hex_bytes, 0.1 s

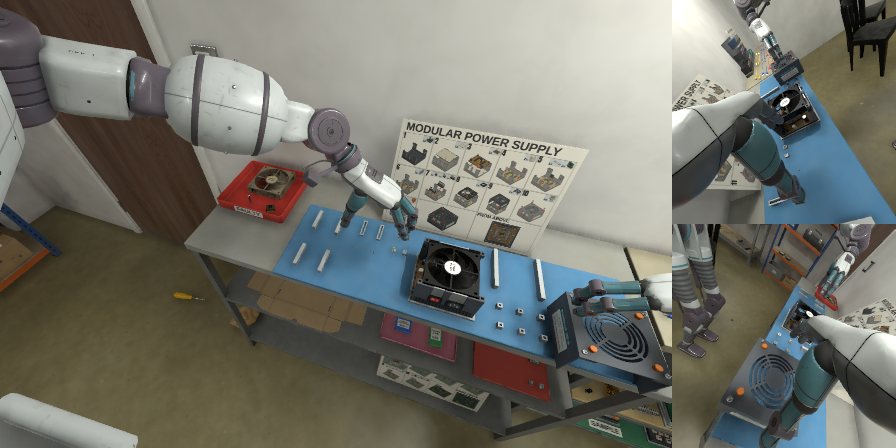R 556 533 222, -1 100 0, -95 -1 32, 119, tips 21 -36 139, 30 151 139, 5 151 140. L 92 510 446, 4 100 -1, -97 4 25, 119, tips 21 13 152, 30 -128 154, 6 -130 155. Base. Head 14 48. Camera 1517, 0 75 67, 100 0 0

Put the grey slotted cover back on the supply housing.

8027FE87380981B7E40008008008008008008008008008008008008008008008001CF8007DA800800833800800826800800800800800800
